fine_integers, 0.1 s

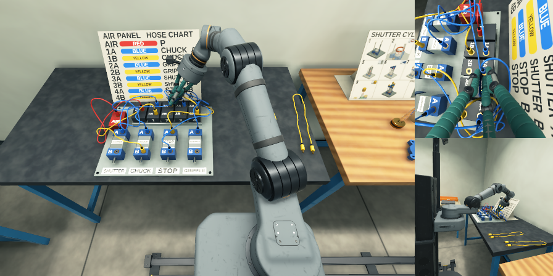R 632 315 83, -15 54 -83, 72 63 28, 16. Base. Head 0 55. Camera 11 168 689, 57 0 -82, 0 -100 0
63211,31512,8279,-10205,-25039,-6589,1645,0,0,0,-17,9600

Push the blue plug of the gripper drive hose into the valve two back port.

63214,31466,8108,-11027,-27148,-3770,44,-1,-11,-4,-22,9600
